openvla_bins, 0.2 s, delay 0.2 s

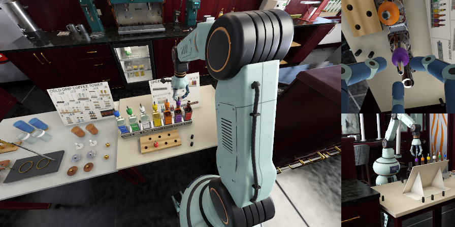R 48 -103 710, 0 63 77, 49 -68 55, 37, tips 0 -26 145, 23 14 146, -23 14 146. Base. Camera 1552, 0 -63 -77

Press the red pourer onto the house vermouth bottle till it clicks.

109 152 114 128 128 128 78 128 127 129 128 128 128 127 128 129 128 128 128
